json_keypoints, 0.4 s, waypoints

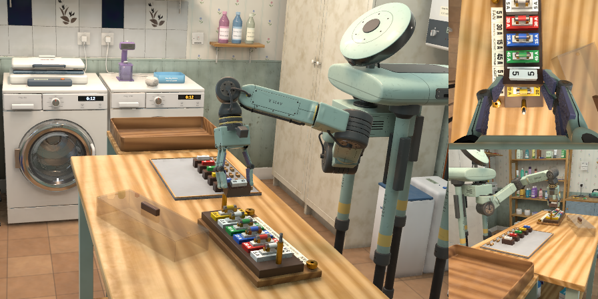R 684 272 158, -4 37 -93, 100 9 -1, 67. Base. Camera 1213 1740 708, -30 -91 -28, -95 30 6
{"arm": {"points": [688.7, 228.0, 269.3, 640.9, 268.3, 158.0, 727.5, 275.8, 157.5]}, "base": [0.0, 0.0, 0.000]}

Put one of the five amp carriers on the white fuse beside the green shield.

{"arm": {"points": [692.7, 204.0, 214.4, 645.9, 274.5, 120.8, 723.6, 282.8, 120.9]}}
